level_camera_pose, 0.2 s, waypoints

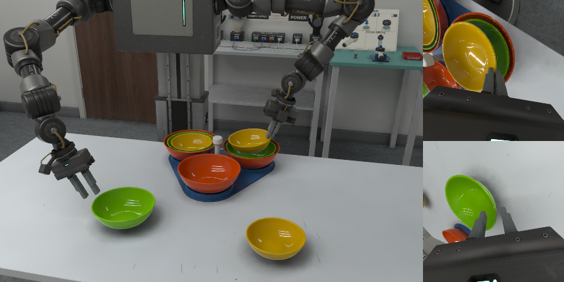R -352 651 1057, 43 90 -7, -89 44 16, 32. L 209 624 1391, -33 94 -1, 94 33 4, 3. Base. Camera 739, 0 42 91, 100 0 0
R412663514543590493411544516032 L552656598467594499594533504003 B500500500

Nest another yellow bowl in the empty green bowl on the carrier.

R413666514543590493411543514032 L552659598467594499594533504000
